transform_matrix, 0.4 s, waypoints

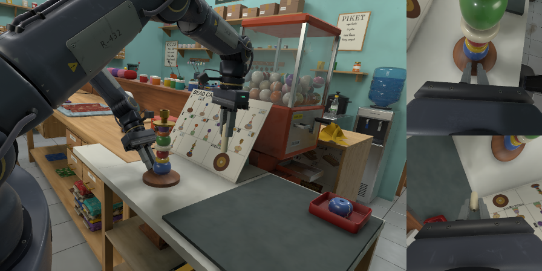R 620 -77 189, 1 0 -100, 22 98 0, 19. L 506 130 34, 14 -64 -76, -98 -21 0, 13. Base. Camera 103 -543 355, 66 71 -26, 75 -66 9
right matrix: -0.977 0.215 0.008 0.620 0.215 0.977 0.000 -0.077 -0.007 0.002 -1.000 0.189; gripper: 0.019
left matrix: 0.157 -0.978 0.140 0.506 -0.741 -0.211 -0.637 0.130 0.652 -0.004 -0.758 0.034; gripper: 0.013
base: 0.000 0.000 0.000

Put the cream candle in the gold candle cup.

right matrix: -0.985 -0.174 0.004 0.556 -0.174 0.985 0.002 0.022 -0.004 0.001 -1.000 0.285; gripper: 0.013
left matrix: 0.160 -0.977 0.138 0.505 -0.748 -0.212 -0.629 0.130 0.644 -0.003 -0.765 0.026
